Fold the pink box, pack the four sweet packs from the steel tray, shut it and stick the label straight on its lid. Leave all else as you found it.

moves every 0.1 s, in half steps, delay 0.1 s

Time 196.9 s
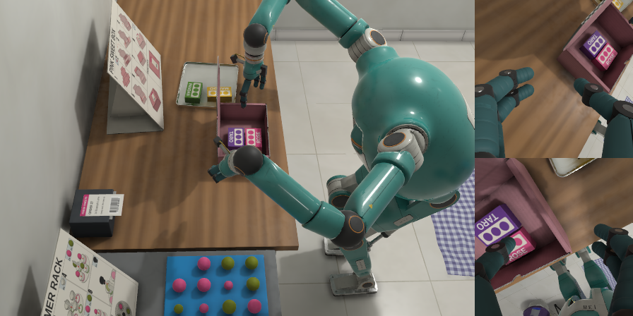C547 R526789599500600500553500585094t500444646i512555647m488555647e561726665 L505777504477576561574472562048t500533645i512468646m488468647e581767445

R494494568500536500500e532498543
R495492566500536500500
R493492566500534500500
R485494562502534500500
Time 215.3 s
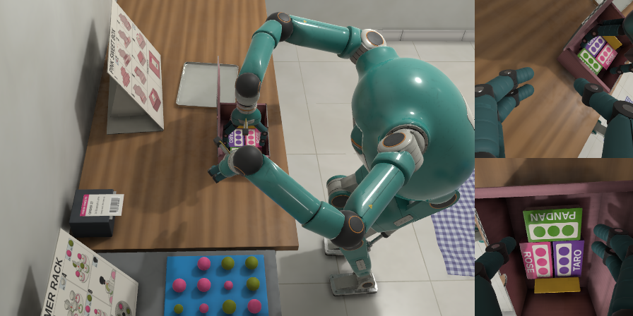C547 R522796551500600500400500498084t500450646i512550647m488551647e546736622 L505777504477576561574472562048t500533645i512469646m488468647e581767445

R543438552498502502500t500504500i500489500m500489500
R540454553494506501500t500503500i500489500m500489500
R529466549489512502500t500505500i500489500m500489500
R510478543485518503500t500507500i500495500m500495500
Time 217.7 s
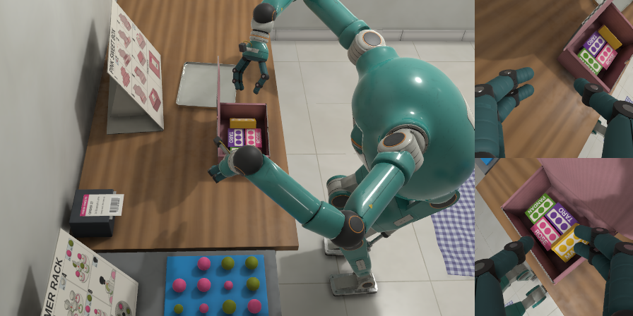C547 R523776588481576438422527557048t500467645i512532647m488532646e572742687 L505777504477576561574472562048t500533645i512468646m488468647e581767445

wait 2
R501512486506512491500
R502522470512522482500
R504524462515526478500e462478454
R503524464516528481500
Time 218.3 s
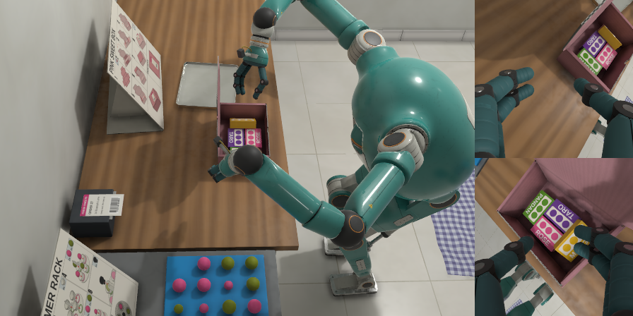C547 R523780583482582446434531568048t500467645i512532647m488532646e566739681 L505778504477576561574472562048t500533645i512468646m488468647e581767445

R503524464516528483500
R503524464516528483500
R501526464515530485500
R502526462515530487500
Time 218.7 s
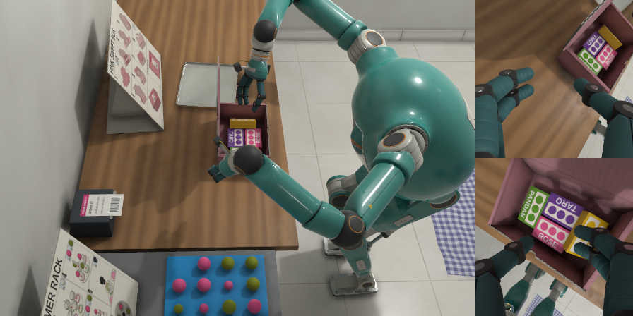C547 R524786575483590460454529584048t500467645i512532647m488532646e558735668 L505777505477576561574472562048t500533645i512469646m488468647e581767445

R503526464515530487500
R503528466515530487500
R498538471515530487500
R491548476515530489500e477498440
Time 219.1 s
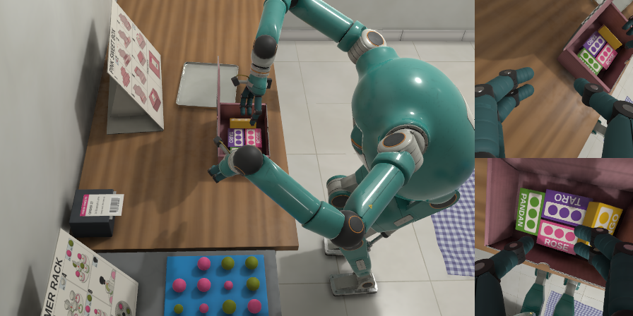C547 R524793568486596475478522595048t500467645i512532647m488532646e552733654 L505777504477576561574472562048t500533645i512469646m488468647e581767445

R487558485515530489500e479506445
R485562495513526488500e480518457
R489550506507516493500e489516483
R495528515
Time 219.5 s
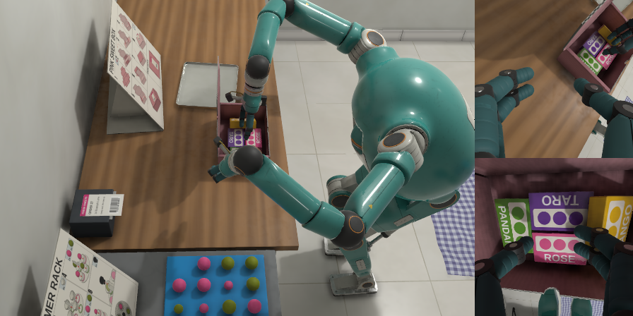C547 R521805567490599486497514599048t500467645i512532647m488532646e548736645 L505778504477576561574472562048t500533645i512468646m488468647e581767445

R500512520
R502508521
R500504512
hold
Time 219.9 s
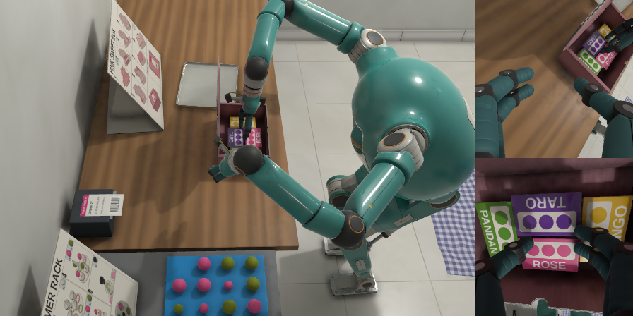C547 R521807571489598486497514599048t500467645i512532647m488532646e549736649 L505777505477576561574472562048t500533645i512468646m488468647e581767445

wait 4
R498498498
hold
R500498500
hold
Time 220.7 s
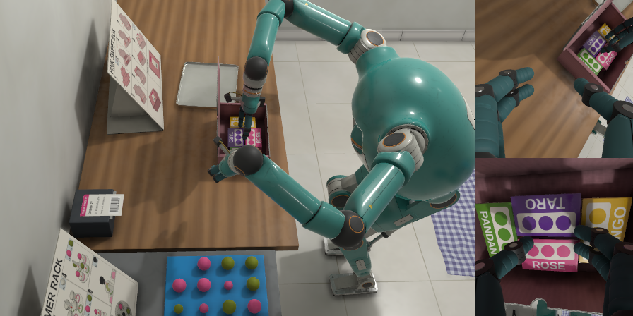C547 R521807570489598486497514599048t500467645i512532647m488532646e549736648 L505777504477576561574472562048t500533645i512469646m488468647e581767445

hold
R508458500493488505500
R514418501485478511500
R514416509483472513500
R509438516483470513500
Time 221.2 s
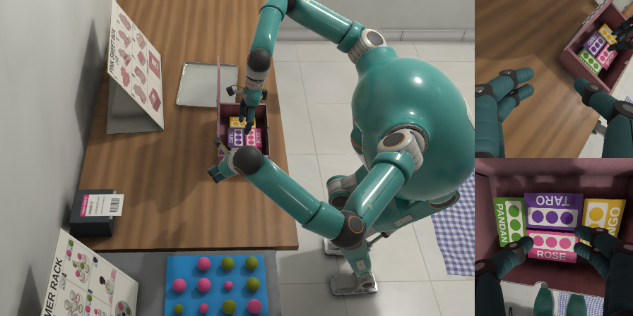C547 R523795571486596478485520597048t500467645i512532647m488532646e553733656 L505777504477576561574472562048t500533645i512468646m488468647e581767445

R501458523485470511500
R498472528485470511500
R498476530485470513500
R498476532485470515500e532512555
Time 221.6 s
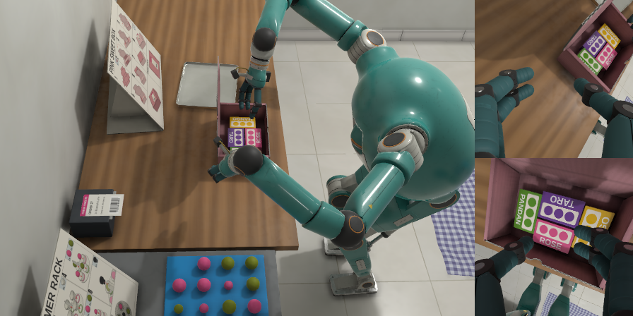C547 R523786576483591463461528588048t500467645i512532647m488532646e559735669 L505777504477576561574472562048t500533645i512468646m488468647e581767445

R498476530487470516500e532510551
R498478530487470516500e533514550
R498476530486472518500
R498476530486472518500
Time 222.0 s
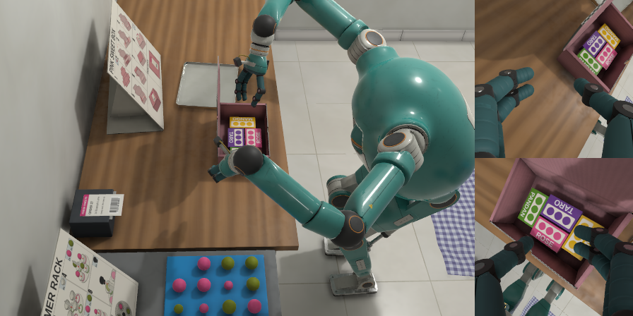C547 R523781582482584449439531573048t500467645i512532647m488532646e566738680 L505777504477576561574472562048t500533645i512468646m488468647e581767445

R500476531486472520500
R498478528486476520500
R498486518491486513500
hold
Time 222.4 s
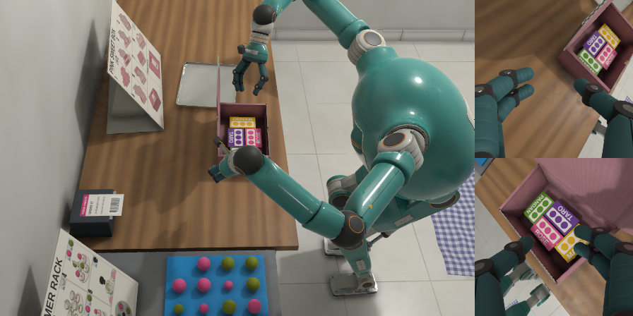C547 R522775588481576438423528558048t500467645i512532647m488532646e572741687 L505777505477576561574472562048t500533645i512468646m488468647e581767445

hold
hold
hold
hold
B495501499
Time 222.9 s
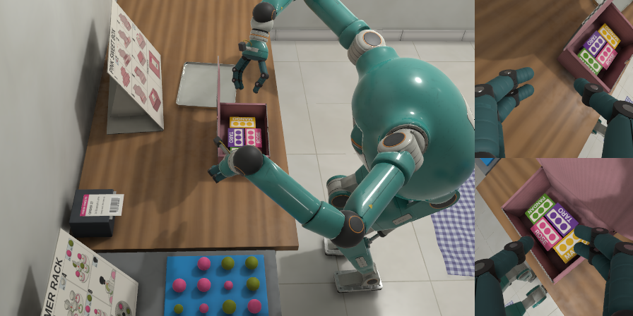C547 R523775588481576437422527557048t500467645i512532647m488532646e572741687 L505777505477576561574472562048t500533645i512469646m488468647e581767445

B483502497
B469504494
B460505492
B461505492
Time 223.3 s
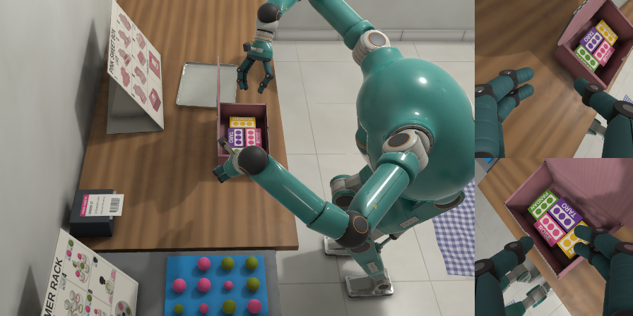C547 R532776589480576438423528558048t500467645i512532647m488532646e586741688 L513778506478576562574472561048t500533645i512468646m488468647e590767445

B472504495
hold
hold
hold
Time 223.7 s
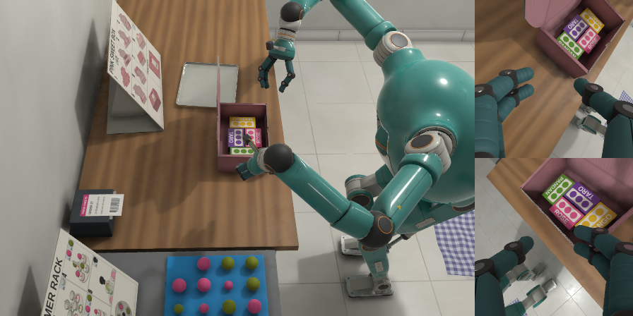C547 R543775589479576438424527559048t500467645i512532647m488532646e594741688 L524777506478576562575473560048t500533645i512469646m488468647e597767445

hold
hold
hold
hold
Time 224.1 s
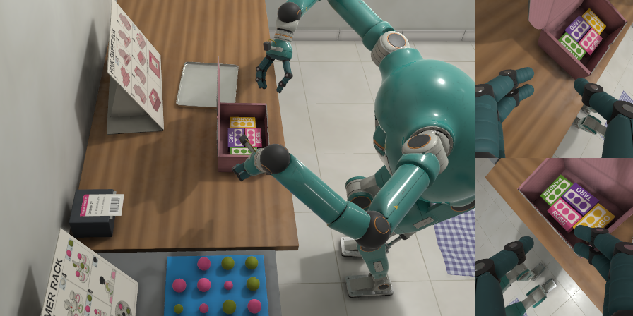C547 R542775590479576438424527559048t500467645i512532647m488532646e594741688 L522777506479576562575472560048t500533645i512469646m488468647e596767445

R467482510 L480476529
R435464517500498498500 L462452558500500498500
R422458523 L455444572
R424460523500498498500 L453446570500500498500
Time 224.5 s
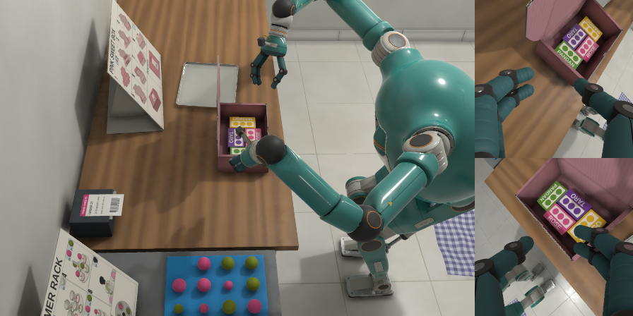C547 R532770592481576438424528558048t500467645i512532647m488532646e589741684 L517771514480576562575472560048t500533645i512468646m488468647e586763455

R427458520500498498500 L456446567500500498500
R425458519e464488456 L452452564
R423462519500498498500e463488450 L436476552500500500500
R423468517e459492443 L430500535
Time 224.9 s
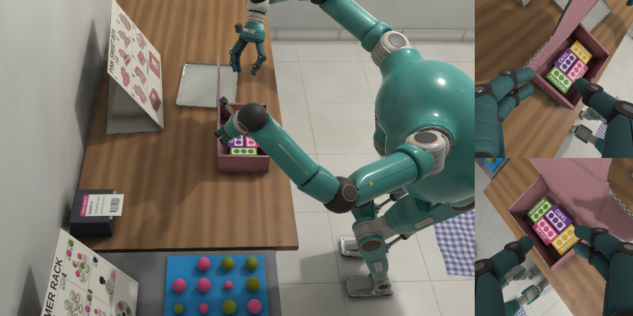C547 R516761597483576438423529557048t500467645i512532647m488532646e581739674 L506760529481576562575470559048t500533645i512469646m488468647e574755472

R422488504e456496436 L454508517
R424506493
R453510490 L498500498
hold
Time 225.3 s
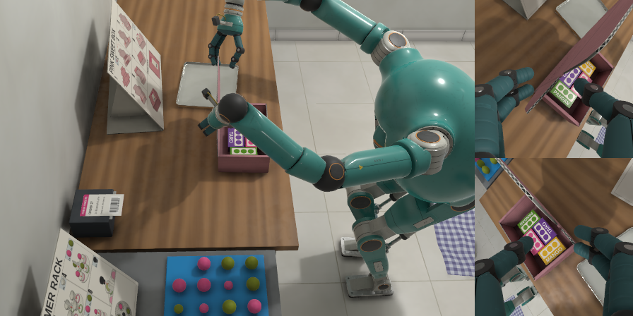C547 R499759597484576438423530556048t500467645i512532647m488532646e573740661 L498761532481576562575471559048t500533645i512468646m488468647e571753478

hold
hold
hold
hold
